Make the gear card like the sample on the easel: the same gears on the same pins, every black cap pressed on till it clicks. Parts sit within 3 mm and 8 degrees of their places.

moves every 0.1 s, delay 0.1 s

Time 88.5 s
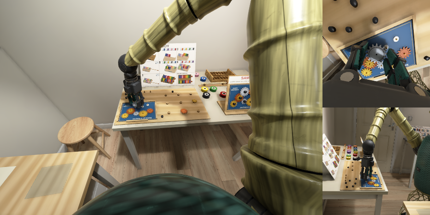C545 R462613376501600499582498443052e550484337

R493503499500501500500
R497501500
hold
hold
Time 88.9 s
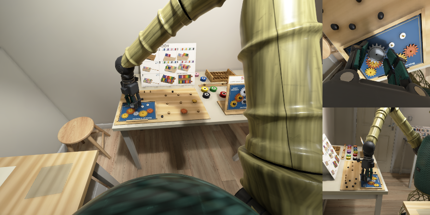C545 R460614375501600499582498442052e547485337

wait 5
R500502500
R501505500
R501506500
R500505500
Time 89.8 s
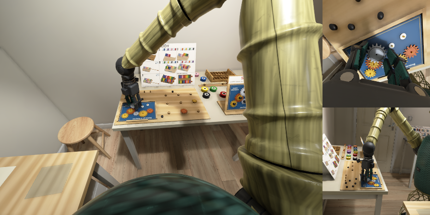C545 R460615375501600499582498442052e547485338

R499503500
hold
R500500500
R500500500500500501500
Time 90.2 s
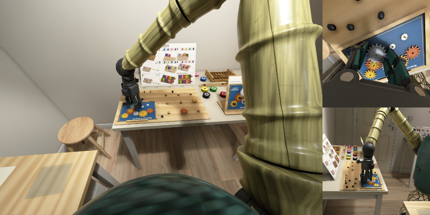C545 R460616376501600499582498442052e546485338

hold
hold
R500502499
R500504499
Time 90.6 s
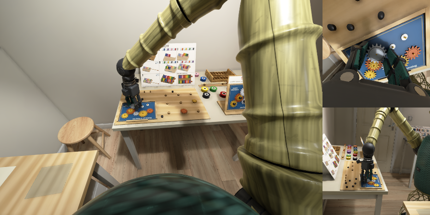C545 R460616376500600499582499442052e547485338

R500504500
R500502500500500500510
R500500500500500500506
Re502502502
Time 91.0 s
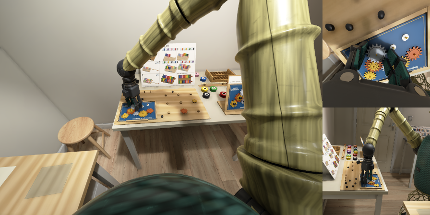C545 R460618376501600499582499442061e546486338

hold
hold
hold
R500491499
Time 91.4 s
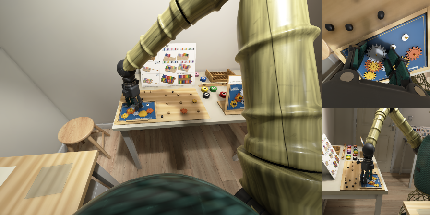C545 R460618376501600499582499442059e547486339

R502483499500500500494
R513484498e517493493
R527491498e526493493
R541497497e534492492
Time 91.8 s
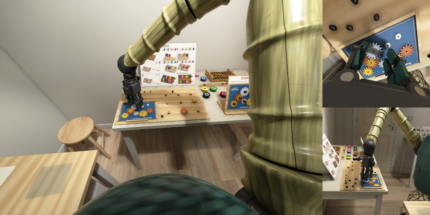C545 R464612375501600499582499442053e551484337

R549498495e540492490
R553499495e543493488
R553500495500501499500e543495487
R553500495e543496486
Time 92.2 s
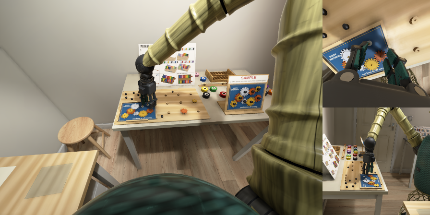C545 R489612373500600499581500442053e573480331

R553499495e544497484
R553499495e544498483
R553499495500501499500e543500481
R552500495e543501480
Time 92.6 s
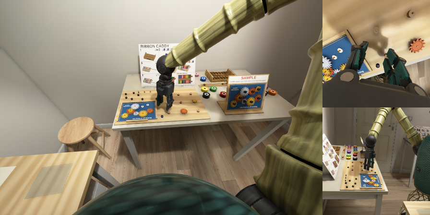C545 R512611371500600499581500441053e593479323

R551500495e542503479
R546499496e537503480
R539499497e531503482
R528501498500501499500e521503487
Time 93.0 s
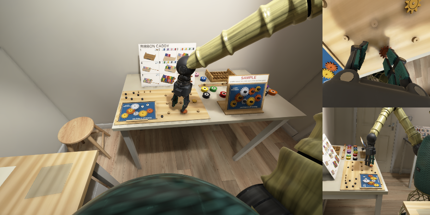C545 R530611369500600499581500441053e607481316

R518502499
R509502500
hold
hold
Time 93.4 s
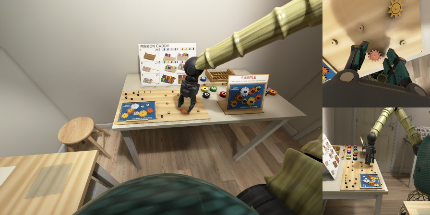C545 R537612368500600499580499440053e614482312

hold
R500505499
R500511499
R500511499500499500500
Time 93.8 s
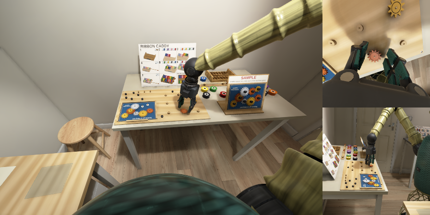C545 R537614368501600499580499440053e613482313

R499507500
R499503500500500500500
hold
hold
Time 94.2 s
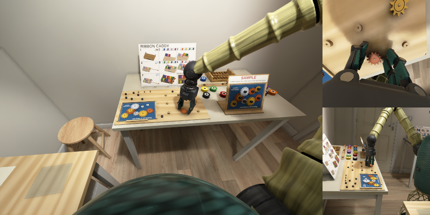C545 R537617368501600499581499441053e612482315

R500500499500500500481
hold
hold
hold
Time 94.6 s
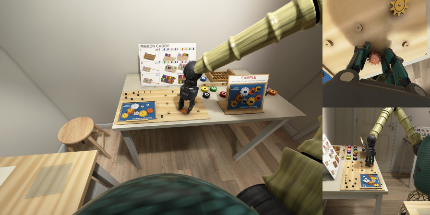C545 R537617368501600499581499441042e612482315

hold
hold
R500492500e506500496
R498485500
R488486501500503500500
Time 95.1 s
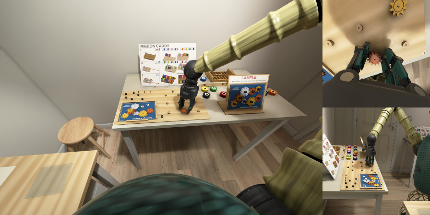C545 R537615368501600499580499441042e613482314

R475492504500506500500
R462497507500509500500e464492516
R455499507500511500500e457493520
R452501507500511500500e453494519
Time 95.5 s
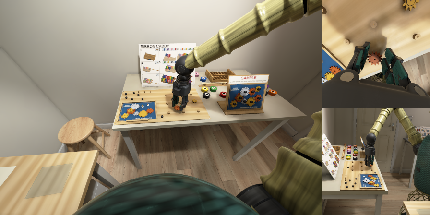C545 R522612370501600499572498431042e598478319

R450500508500511501500e453495516
R451500508500512501500e454496514
R452500507500512501500e454497513
R451500507501511501500e455499511
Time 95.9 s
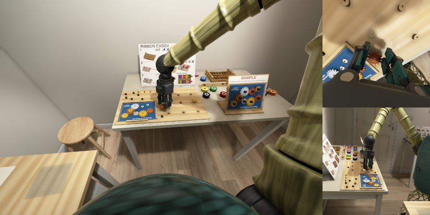C545 R504612373501600499561498420042e582476324

R452500507501511501500e456500509
R457500507500510500500e460501508
R463500506500509500500e466502506
R471501505500507501500
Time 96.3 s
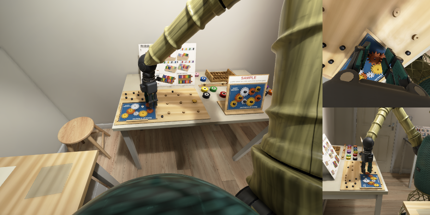C545 R484612376502600499547498412042e562476328

R479503503500505501500
R487503502501503501500
R492503501501502500500
R497501500500501500500
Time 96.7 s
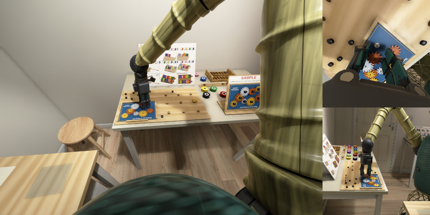C545 R476613378501600499541499409042e553477329

hold
hold
hold
hold
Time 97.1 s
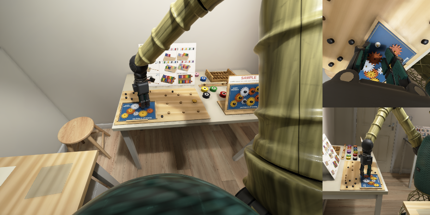C545 R475613378501600499540499409042e552477330

hold
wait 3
R499502501
R499504501
R500506500
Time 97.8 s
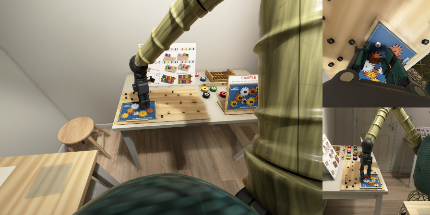C545 R475614378501600499540499409042e551478330

R500506500
hold
hold
hold
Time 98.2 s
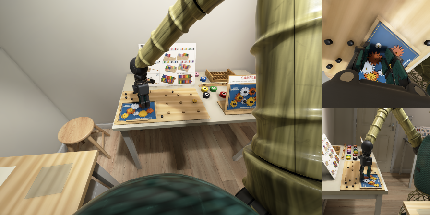C545 R475616378501600499540499409042e550478331

R500503499
R500505499e501503503
R500504500
R500502500500500500510
R500500500500500501506
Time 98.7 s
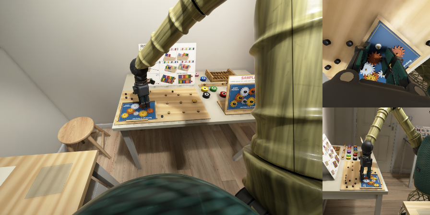C545 R475617378501600499540499409042e550479332

hold
hold
hold
hold
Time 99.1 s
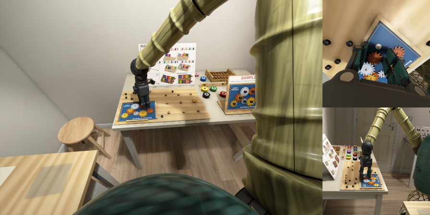C545 R475617378500600499540499409048e551479332

R500491500
R502483500500500500495
R512485501500499500500
R525492504500497500500e524497497
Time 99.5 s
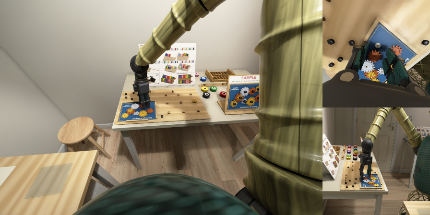C545 R476612378500600499541499409044e552478330

R538497507500496500500e534499498
R547499507500496500500e540501497
R550499507500495499500e542502495
R550500507500495499500e542503494
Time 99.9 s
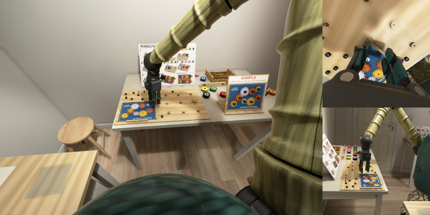C545 R494611381500600499546499411043e567477329

R549500508500495500500e542503493
R549500507500495500500e541504492
R549499507500495499500e541505491
R549499508500495499500e540507489
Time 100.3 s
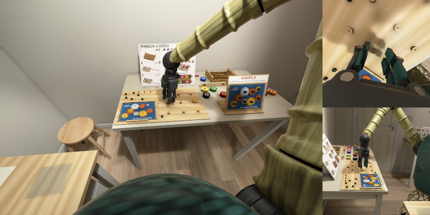C545 R516612384499600499553500415043e586479326

R549499508500495499500e540508488
R550500507500495499500e539509487
R550499507501495499500e538509486
R548499507501495499500e536510486
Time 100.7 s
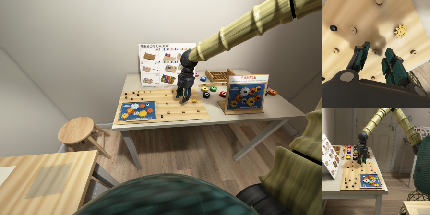C545 R538611387500600499559499420043e605483321

R543499507500496499500e531510488
R536500506500497499500e524509490
R526501504500497499500
R516501503
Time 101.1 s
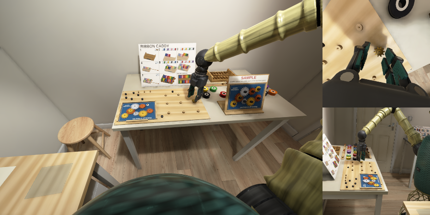C545 R555612390500600499564500423043e619488315

R507501502
hold
R500499500
hold
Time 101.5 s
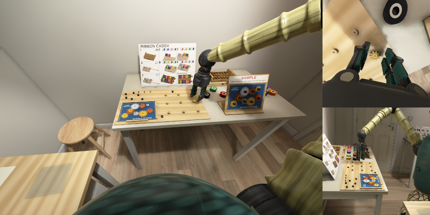C545 R559612391500600499565499424043e622489314

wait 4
R499499499
hold
hold
R499500500
hold
R499501500
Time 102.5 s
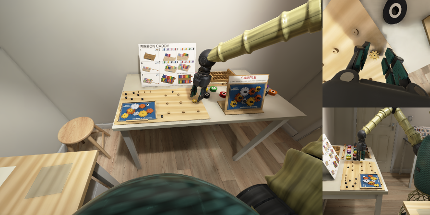C545 R558612391500600499565499424043e622488314

R499505499
R499510499500499500500
R499511500
R499508500e501505505
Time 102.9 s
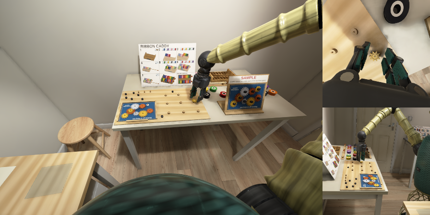C545 R558614391500600499565499424043e621489315

Re503504502
R500501499
hold
hold
